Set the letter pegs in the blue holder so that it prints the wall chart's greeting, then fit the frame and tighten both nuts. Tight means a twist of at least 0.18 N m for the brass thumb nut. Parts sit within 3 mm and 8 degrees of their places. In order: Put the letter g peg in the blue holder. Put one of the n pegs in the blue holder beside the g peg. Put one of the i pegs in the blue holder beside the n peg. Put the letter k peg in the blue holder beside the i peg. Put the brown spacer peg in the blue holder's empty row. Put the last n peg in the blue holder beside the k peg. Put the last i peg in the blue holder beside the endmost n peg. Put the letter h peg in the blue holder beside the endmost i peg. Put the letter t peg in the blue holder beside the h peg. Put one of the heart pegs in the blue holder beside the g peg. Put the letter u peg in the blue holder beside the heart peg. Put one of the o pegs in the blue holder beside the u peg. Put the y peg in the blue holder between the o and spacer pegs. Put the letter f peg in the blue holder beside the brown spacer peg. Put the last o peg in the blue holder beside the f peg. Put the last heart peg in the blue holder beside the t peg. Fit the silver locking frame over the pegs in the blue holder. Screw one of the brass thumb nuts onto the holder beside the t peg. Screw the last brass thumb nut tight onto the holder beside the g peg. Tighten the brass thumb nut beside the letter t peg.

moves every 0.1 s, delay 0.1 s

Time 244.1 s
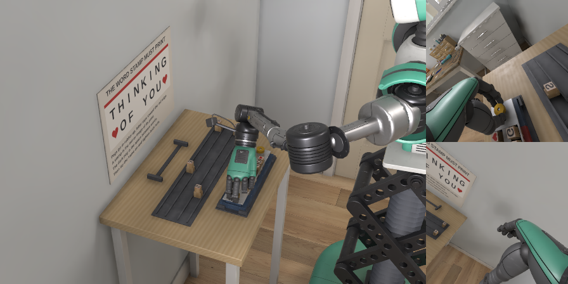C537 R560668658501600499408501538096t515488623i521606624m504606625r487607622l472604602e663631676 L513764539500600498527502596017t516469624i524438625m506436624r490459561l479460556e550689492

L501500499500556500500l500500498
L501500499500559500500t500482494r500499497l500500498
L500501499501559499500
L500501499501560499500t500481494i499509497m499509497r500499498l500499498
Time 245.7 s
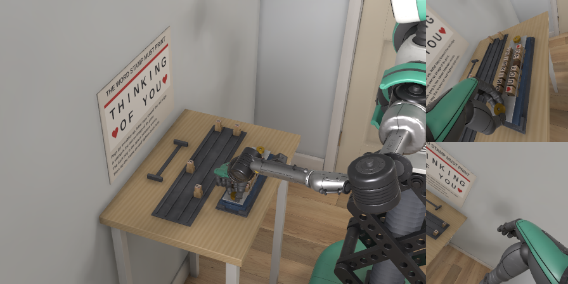C537 R560668658500600499408501538096t515488623i521606624m504606625r487607622l472604602e663630676 L513764538499600501515501401016t515469624i524438625m505436625r490458556l478459551e576689465

L499500501501555499500e459496530
L500500501501558498500
L500500501500560498500
L500500502500560498500t499483494i498508497e460501546
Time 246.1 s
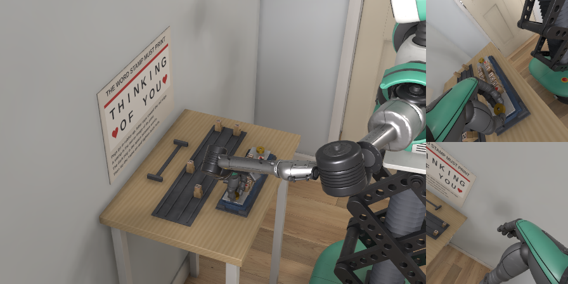C537 R560668658500600499408501538096t515488623i521606624m504606625r487607622l472604602e663630676 L513764538501600502440502420016t515469624i524439625m505436625r490458556l478459551e560689478

L500499502500560499500
L500499502500559499500
L500499502500559499500t500481494m501509497e478497539
L501499502499555499500t500480493i499509497
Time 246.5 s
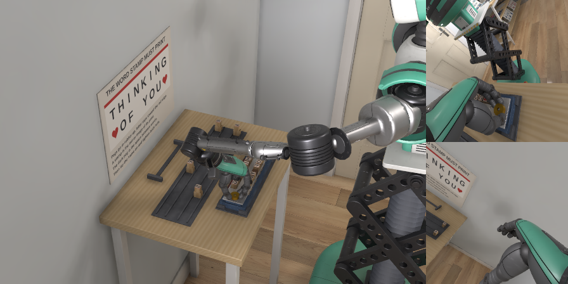C537 R560668658501600499408501538096t515488623i521606624m504606625r487607622l472604602e663631676 L513764538502600501401502490016t516469624i524439625m505437625r490457556l478459551e549688494

L501499502499540499500t499480493
L501499501499523499500
Lt498481493i498508497
Lt498482494
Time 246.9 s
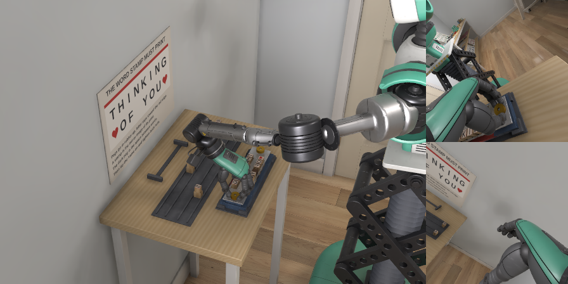C537 R560668658501600499408501538096t515488623i521606624m504606625r487607622l472604602e663631676 L513764539502600500404502528016t516469624i524439625m506437625r490457556l478459551e547688500

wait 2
Lt498488497i499505499m500505498
Lt499497500i500501500m500501500
L501499501500501500500t500501500i500499500m500499500
Lt500501500i500499500m500499500
Lt499501500i500498500m500498500
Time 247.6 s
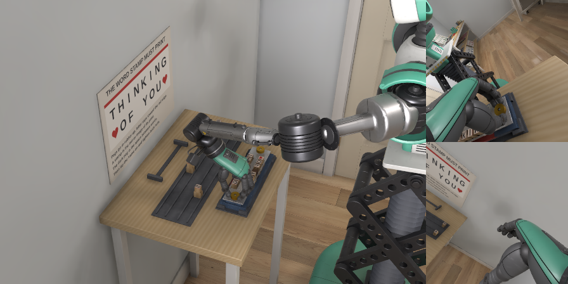C537 R560668658501600499408501538096t515488623i521606624m504606625r487607622l472604602e663631676 L513764539502600499404503529020t517471624i524437625m506435625r490457556l478459551e547688500

L500500500t499502500i500497500m500497500
Lt499506500i500493500m500494500r500501502l500501502
Lt498507500r500503503l500501504
Lt498507500r500502506l500501503
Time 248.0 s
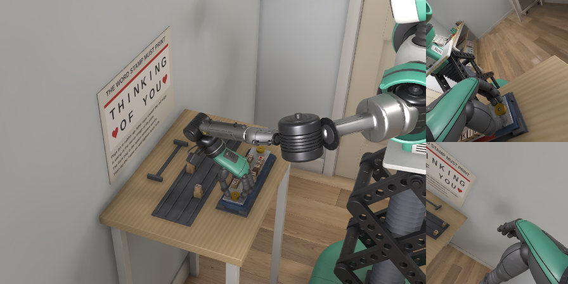C537 R560668658500600499408501538096t515488623i521606624m504606625r487607622l472604602e663631676 L513764539503600499404503529030t516476624i524431625m506430625r490459558l478459553e547688500

Lt498505500i500498500r500501504l501501505
L500499500r500500503
L500496500r500500502l501501504
L500491500t499500500r500500502l500500502
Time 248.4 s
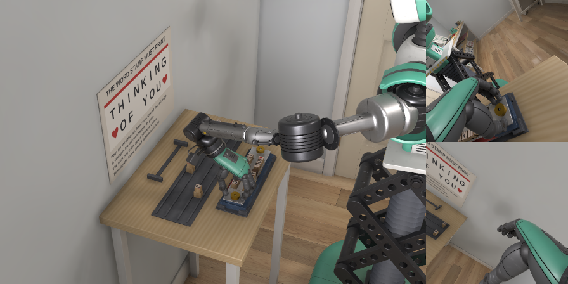C537 R560668658500600499408501538096t515488623i521606624m504606625r487607622l472604602e663631676 L513764539503600499404503529036t514480624i524429625m506429625r490460562l479461558e547688500

L500484500t500498500r500500502
L500481500t501497500r500500502l500500501
L500486500
Lr500500501
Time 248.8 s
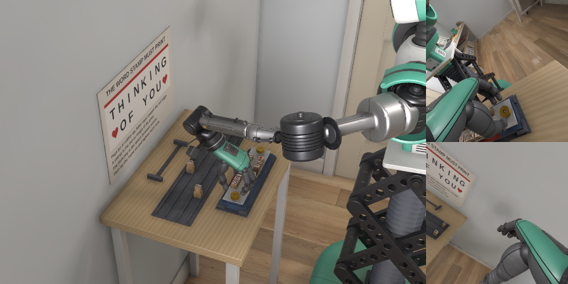C537 R560668658500600499408501538096t515488623i521606624m504606625r487607622l472604602e663631676 L513757539502600499404502529034t515478624i524429625m506429625r490460565l479461560e547685499

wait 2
Li499499500
Lt500505501i499493502m499505497
Lt500516502i497481502m499520483
Lt500527500i496473500m499526466
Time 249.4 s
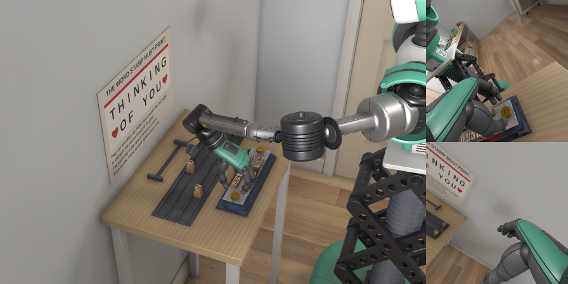C537 R560668658500600499408501538096t515488623i521606624m504606625r487607622l472604602e663631676 L513757539503600499404503529037t515480625i523424627m506432623r490460565l479461560e547685499

Lt500528498i494477498m500519458
Lt500520497i494484496m501507469
Lm501502487
Lm501501494
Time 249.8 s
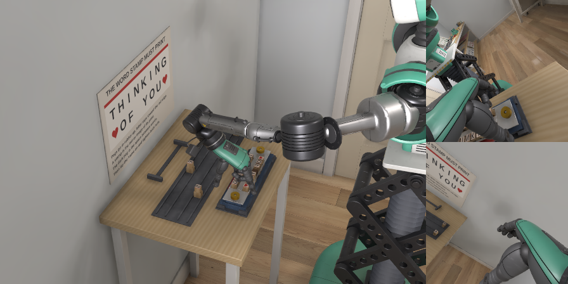C537 R560668658501600499408501538096t515488623i521606624m504606625r487607622l472604602e663631676 L513757539503600499404503529069t515510624i516396624m506456578r490460565l479461560e547685499

Lm500500497
hold
L500499500500498500500t500493502i500508502
L500500500500481500500t500487502i500514502e503499494
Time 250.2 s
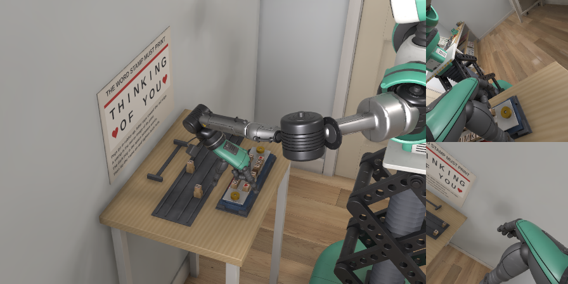C537 R560668658500600499408501538096t515488623i521606624m504606625r487607622l472604602e663631676 L513757539503600499404503529072t515512623i515394624m506456575r490460565l479461560e547685499

L500500499500462500500t500485501i499517497
L501500498500451500500t500489498i500513493
L501500498500448500500t500492493i500511486e517503469
L501500499500447501500t500490486i501511486
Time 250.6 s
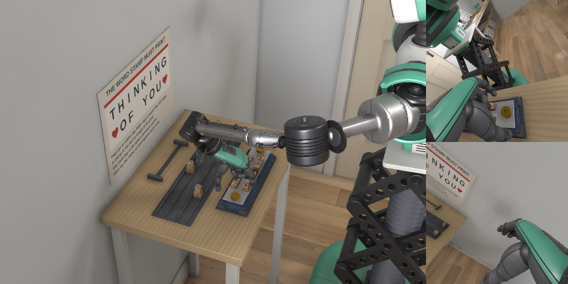C537 R560668658501600499408501538096t515488623i521606624m504606625r487607622l472604602e663631676 L513757539503600500402503478045t515496624i515415620m506456575r490460565l479461560e551686490

L501500500500447501500t501490484i501510490
L501499500501447500500t501490488i501509496e532500461
L501499499501447500500t501489494i500502499
L501499499501448501500t500495499i500502499
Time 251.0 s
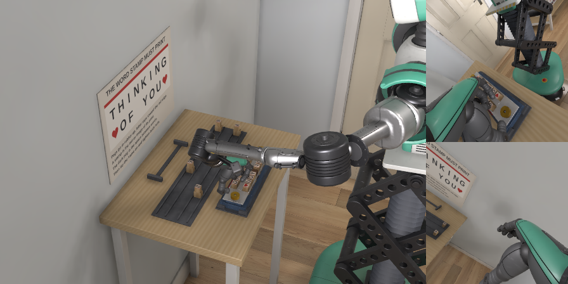C537 R560668658501600499408501538096t515488623i521606624m504606625r487607622l472604602e663631676 L513757538502600501435502424028t516484608i516427608m506456575r490460565l479461560e560687479

L502500499500448501500t500495499i501508498m500500498r500499499l500500498
L501499500500447501500t500499500i500502500m500500499r500500501l501500500
L501499500501447501500t500499500i500500501l501500500
L501499501501452501500t501499500m500500501l500500501
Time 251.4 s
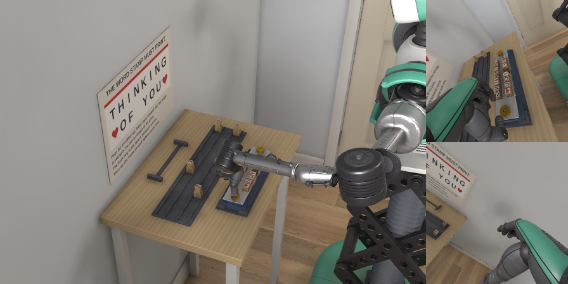C537 R560668658501600499408501538096t515488623i521606624m504606625r487607622l472604602e663631676 L513757538500600501502501400018t516477606i517433607m506456573r491460565l479461559e575688466

L501500501500456501500
L501499501500459501500t500499500
L501499500500460501500
L500499500500460501500
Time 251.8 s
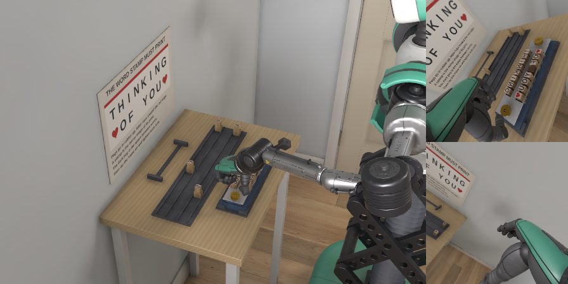C537 R560668658501600499408501538096t515488623i521606624m504606625r487607622l472604602e663631676 L513757538499600501561501421018t517476606i517430608m506456574r491460566l479461560e585689460

L500499500500458501500
L500499501500455501500
L499499501499452501500
L499499500499449501500
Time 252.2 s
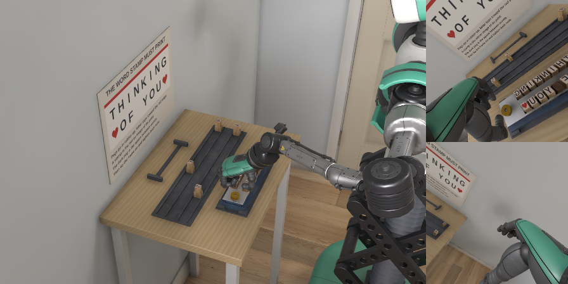C537 R560668658500600499408501538096t515488623i521606624m504606625r487607622l472604602e663631676 L513757538499600501595502468018t517476606i517430608m506456574r491460566l479461560e584689461

L500503500499458501500e464497520
L500510500499477501500
L500515500
L501518499
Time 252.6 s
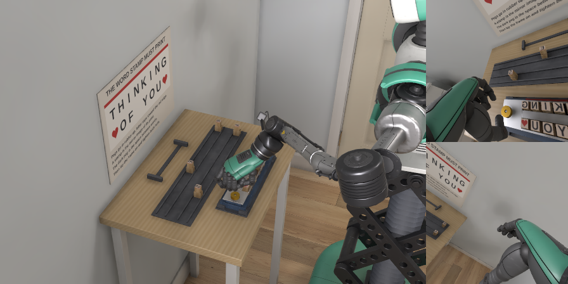C537 R560668658501600499408501538096t515488623i521606624m504606625r487607622l472604602e663631676 L513759538497600500598503521018t517476606i517430608m506456574r491460566l479461560e573688467

L501513500
L500507500
L500502500
hold
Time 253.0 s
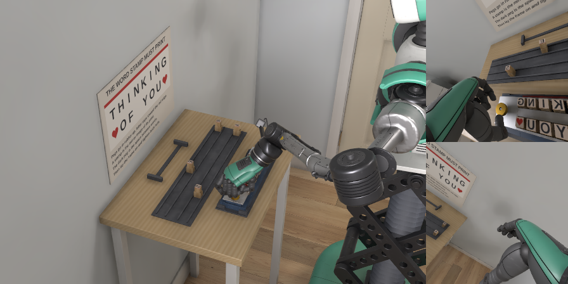C537 R560668658500600499408501538096t515488623i521606624m504606625r487607622l472604602e663631676 L513764538497600499597503522018t517476606i517430608m506456574r491460566l479461560e571689469

hold
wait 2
L500503500
L501507500
L501509500
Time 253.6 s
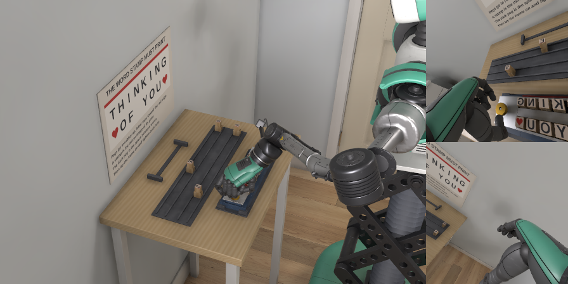C537 R560668658500600499408501538096t515488623i521606624m504606625r487607622l472604602e663631676 L513765538497600499597503522018t517476606i517430608m506456574r491460566l479461560e571690469

L500507500
hold
hold
hold
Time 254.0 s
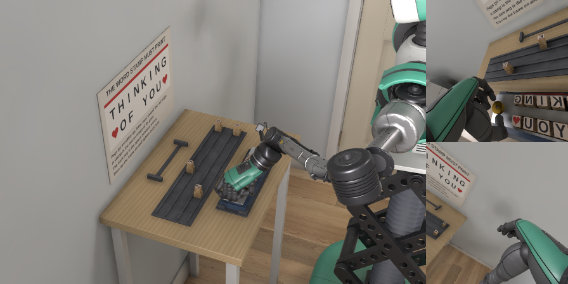C537 R560668658500600499408501538096t515488623i521606624m504606625r487607622l472604602e663631676 L513767538497600499597503522018t517476606i517430608m506456574r491460566l479461560e570690469

Lt501495500i501506500
Lt501489500i501511500
Lt500497500i500502499r500500499
Lt500496498i500504497m500500498r499499498l500500498
Lt501491495i502509494m500500497r500500497
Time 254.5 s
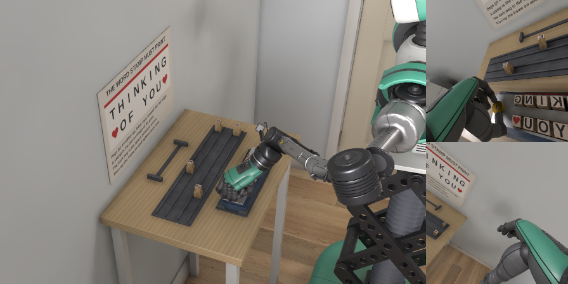C537 R560668658500600499408501538096t515488623i521606624m504606625r487607622l472604602e663631676 L513767538497600499598503522011t517471607i517435609m506456574r491460566l479461560e570690469

Lt501488494i502512494m500500497r500500497l501500497
L500500500500505500500m500500497r500500497
L499500500500515500500t501486494i502513495m500500497r500500497l501499497
L499500500500523500500t501486494m500500497r500500497
